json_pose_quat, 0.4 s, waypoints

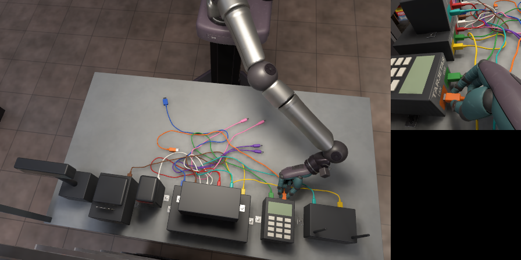R 688 312 840, 71 -6 -70, -16 -98 -9, 0, tips 8 39 123, 15 61 126, 7 46 63, -10 43 55, -22 42 51. Base. Camera 942 98 1950, -38 -13 -91, -17 98 -7
{"arm": {"position": [0.688, 0.312, 0.840], "rotation": [0.009, -0.917, 0.091, -0.388], "gripper": 0.000, "thumb": [0.008, 0.039, 0.123], "index": [0.015, 0.061, 0.126], "middle": [0.007, 0.046, 0.063], "ring": [-0.010, 0.043, 0.055], "little": [-0.022, 0.042, 0.051]}, "base": [0.000, 0.000, 0.000]}

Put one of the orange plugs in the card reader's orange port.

{"arm": {"position": [0.696, 0.309, 0.839], "rotation": [0.010, -0.916, 0.089, -0.392], "thumb": [0.020, 0.072, 0.107], "index": [0.023, 0.024, 0.107], "ring": [-0.010, 0.043, 0.056], "little": [-0.021, 0.042, 0.051]}}
